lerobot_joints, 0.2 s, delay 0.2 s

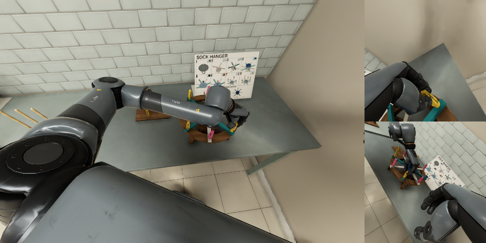R joints 56 129 -56 116 149 -60 -56, 421 -419 1152, 1 0 -100, 62 79 0, 38, tips 17 20 124, 26 74 124, 6 74 124, -13 40 67. L joints 62 44 -75 119 40 -52 50, 498 -90 981, 3 -11 -99, -66 74 -11, 1, tips 16 -39 123, 25 -60 126, 6 -54 124, -14 -43 56. Torso joints 700. Base. Camera 118 25 1445, 55 20 -81, 35 -94 0
{"right_j1.pos": 55.9, "right_j2.pos": 129.5, "right_j3.pos": -55.8, "right_j4.pos": 116.0, "right_j5.pos": 149.1, "right_j6.pos": -60.4, "right_j7.pos": -55.7, "right_grip.pos": 39, "right_thumb_x.pos": 17.0, "right_thumb_y.pos": 19.6, "right_thumb_z.pos": 123.7, "right_index_x.pos": 26.0, "right_index_y.pos": 73.7, "right_index_z.pos": 124.3, "right_middle_x.pos": 5.6, "right_middle_y.pos": 74.4, "right_middle_z.pos": 124.2, "right_ring_x.pos": -13.1, "right_ring_y.pos": 40.2, "right_ring_z.pos": 67.1, "left_j1.pos": 61.7, "left_j2.pos": 43.9, "left_j3.pos": -75.0, "left_j4.pos": 118.6, "left_j5.pos": 39.7, "left_j6.pos": -52.0, "left_j7.pos": 50.2, "left_grip.pos": 1, "left_thumb_x.pos": 16.4, "left_thumb_y.pos": -38.6, "left_thumb_z.pos": 123.0, "left_index_x.pos": 24.6, "left_index_y.pos": -59.5, "left_index_z.pos": 125.6, "left_middle_x.pos": 5.6, "left_middle_y.pos": -53.5, "left_middle_z.pos": 123.6, "left_ring_x.pos": -13.6, "left_ring_y.pos": -43.3, "left_ring_z.pos": 56.1, "t1.pos": 700.0, "forward.pos": 0.0, "left.pos": 0.0, "turn_left.pos": 0.0}

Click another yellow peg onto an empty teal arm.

{"right_j1.pos": 55.9, "right_j2.pos": 129.1, "right_j3.pos": -55.5, "right_j4.pos": 115.7, "right_j5.pos": 148.8, "right_j6.pos": -60.5, "right_j7.pos": -55.4, "right_grip.pos": 40, "right_thumb_x.pos": 16.9, "right_thumb_y.pos": 19.0, "right_thumb_z.pos": 123.9, "right_index_x.pos": 26.3, "right_index_y.pos": 74.0, "right_index_z.pos": 124.2, "right_middle_x.pos": 5.6, "right_middle_y.pos": 74.6, "right_middle_z.pos": 124.3, "right_ring_x.pos": -13.1, "right_ring_y.pos": 40.2, "right_ring_z.pos": 67.5, "left_j1.pos": 60.6, "left_j2.pos": 43.5, "left_j3.pos": -77.1, "left_j4.pos": 117.2, "left_j5.pos": 37.4, "left_j6.pos": -50.0, "left_j7.pos": 51.0, "left_grip.pos": 0, "left_thumb_x.pos": 22.2, "left_thumb_y.pos": -61.8, "left_thumb_z.pos": 112.8, "left_index_x.pos": 22.6, "left_index_y.pos": -39.5, "left_index_z.pos": 116.4, "left_middle_x.pos": 5.6, "left_middle_y.pos": -50.3, "left_middle_z.pos": 121.4, "left_ring_x.pos": -13.4, "left_ring_y.pos": -43.4, "left_ring_z.pos": 56.2, "t1.pos": 699.1, "forward.pos": 0.0, "left.pos": 0.0, "turn_left.pos": 0.0}
